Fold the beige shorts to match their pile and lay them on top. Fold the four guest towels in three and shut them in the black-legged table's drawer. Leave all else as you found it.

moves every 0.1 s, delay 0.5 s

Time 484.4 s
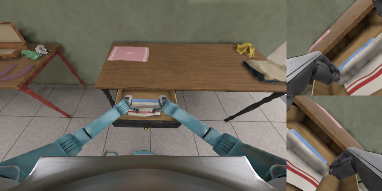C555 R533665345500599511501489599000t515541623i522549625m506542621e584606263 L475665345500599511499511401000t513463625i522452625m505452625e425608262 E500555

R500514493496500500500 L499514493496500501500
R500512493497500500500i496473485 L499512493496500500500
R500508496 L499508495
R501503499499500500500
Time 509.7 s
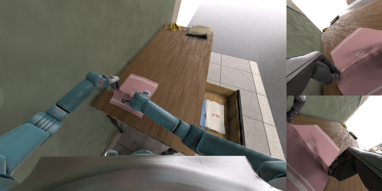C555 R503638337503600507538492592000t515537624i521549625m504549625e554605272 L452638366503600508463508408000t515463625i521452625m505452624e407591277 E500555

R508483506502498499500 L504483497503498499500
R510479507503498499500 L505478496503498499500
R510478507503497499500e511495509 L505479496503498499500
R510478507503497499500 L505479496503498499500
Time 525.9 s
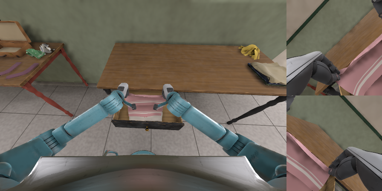C555 R533625341501595531503469595000t516540624i522550626m505539620e592603263 L474625342501595531497531405000t514463624i521452625m505452624e412602265 E500555

R501513514502500500500 L500512514502500499500e503499504
R501513513503500500500 L500512514502500500500e504499505
R501512512 L501512513502500500500e505500504
R502507508 L501508507
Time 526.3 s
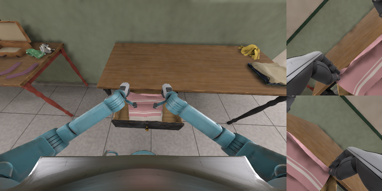C555 R533631347501594534503466594000t516540624i522550626m505539620e591603264 L475631348501594534497534406000t514463624i521452625m505452624e414603266 E500555

R501502503
hold
hold
hold
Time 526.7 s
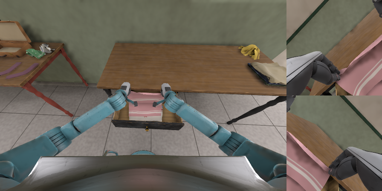C555 R533636352501593537503463593000t516540624i522550626m505539620e589604265 L475636354501593536497536407000t514463624i521452625m505452624e416602268 E500555

hold
hold
hold
hold
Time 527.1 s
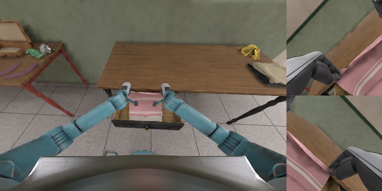C555 R534637354501593537503463593000t516540624i522550626m505539620e588604265 L475637356501593537497537407000t514463624i521452625m505452624e416602268 E500555

hold
hold
hold
hold
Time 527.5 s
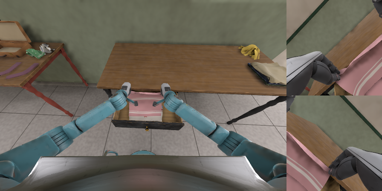C555 R534637354501593537503463593000t516540624i522550626m505539620e588604265 L475637356501593537497537407000t514463624i521452625m505452624e416602268 E500555

hold
hold
hold
hold
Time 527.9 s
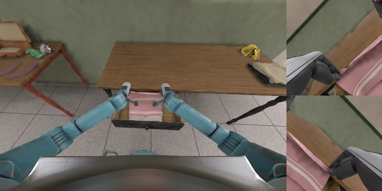C555 R534637354501593537503463593000t516540624i522550626m505539620e588604265 L475637356501593537497537407000t514463624i521452625m505452624e416602268 E500555

hold
hold
hold
R500500505502500500500 L500499505501500500500
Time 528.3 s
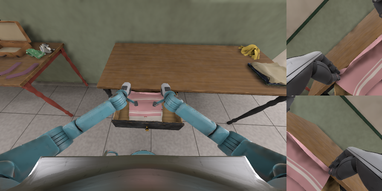C555 R534637354501593537503463593000t516540624i522550626m505539620e588604265 L475637356501593537497537407000t514463624i521452625m505452624e416602268 E500555

R501500509 L501499510502500500500
R501499512503500500500e499497507 L501499512503500500500
R501499512503500499500 L500499512503500500500
R501499511503500499500 L500499512503499500500
R501500511502500500500 L501499511
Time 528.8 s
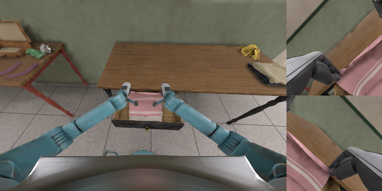C555 R534637354501593537503463593000t516540624i522550626m505539620e588604265 L475637356501593537497537407000t514463624i521452625m505452624e417602268 E500555

R502499511502500500500 L501500511502500500500
R502499510502500500500 L500499511502500500500
R501500510502500500500 L500500510502500500500
R501500510502500500500 L500500509502500500500
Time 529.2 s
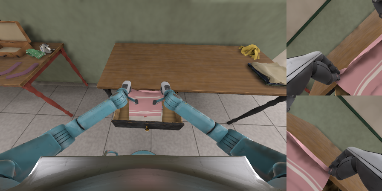C555 R534637359502591541503459591000t516540623i522550626m505539620e587603268 L475637361501591541497541409000t514463624i521452625m505453624e419602270 E500555

R501500510502500500500 L501500510502500500500
R501500509502500500500 L500500510502500500500
R501505506 L500504506
R500510502502500500500 L500510502502500500500
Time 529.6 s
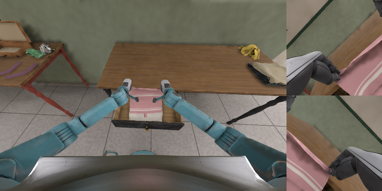C555 R534637363501590543503457590000t516540623i522550626m505539620e586602269 L476636366501590543498543410000t514463624i521452625m505453624e421602272 E500555

R501513500 L500514499
R500513499502500500500 L500513499502500500500
R500513500 L500513500
R500514499502500500500 L500513500502500500500e502502498
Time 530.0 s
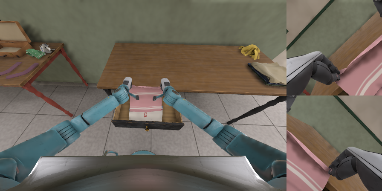C555 R534637368501589546503454589000t516540623i522550626m505539620e584602271 L476637370501589546497546411000t514463624i521452625m505453624e423601274 E500555

R501513499 L500513499
R500512499 L499512499
R500511499 L500512499
R500512499e497500500 L500512499
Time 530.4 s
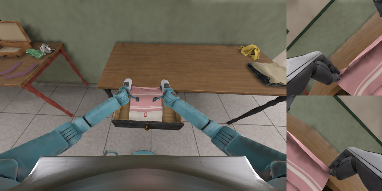C555 R534642368501588548503452588000t516541623i522550626m505539620e582604269 L476642370501588548497548412000t514463624i521452625m505453624e425603272 E500555

R500512499501500499500e497500500 L500512499501500500500
R500512499 L500512499
R500512499 L499512499
R501511500 L499511500
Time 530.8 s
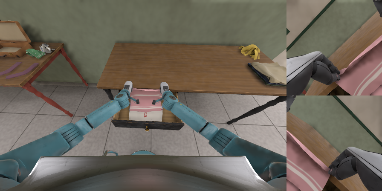C555 R534647368501587549503451587000t516541623i522550626m505539620e581605268 L476647370501587549497549413000t514463624i521452625m505453624e426604271 E500555

R500507500 L499507500
L500502500501500500500
hold
L500500500
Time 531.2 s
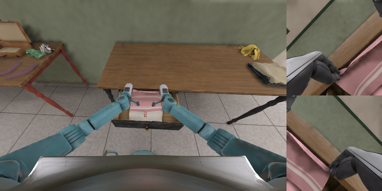C555 R535652367502587550502450587000t516541623i522550626m505539620e579606268 L476652369501587550497550413000t514463624i521452625m505453624e428605270 E500555

hold
hold
hold
R501499501501500500500
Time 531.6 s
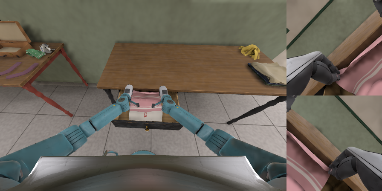C555 R534655367502587550502450587000t516541623i522550626m505539620e578606267 L476655369502586550497550414000t514463624i521452625m505453624e429605270 E500555

hold
hold
hold
hold
